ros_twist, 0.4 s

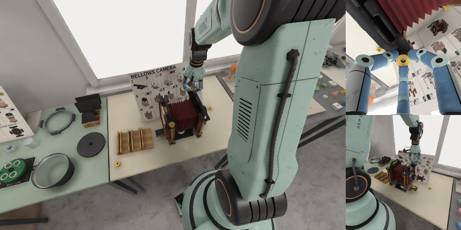R 441 -140 258, 1 -1 -100, 97 26 1, 20, tips 0 -18 147, 15 9 147, -16 10 146. Base. Camera 33 177 771, 50 -26 -83, -46 -89 0

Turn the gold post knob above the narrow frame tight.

twist: {linear: {x: 0.000, y: -0.001, z: 0.001}, angular: {x: -0.01, y: 0.01, z: 1.63}}
gripper: {position: 0.028}
thumb: {thumb_x: 0.000, thumb_y: -0.022, thumb_z: 0.006}
index: {index_x: 0.026, index_y: 0.013, index_z: 0.008}
middle: {middle_x: -0.023, middle_y: 0.017, middle_z: 0.008}
cmd_vel: {linear: {x: 0.000, y: 0.000}, angular: {z: 0.000}}
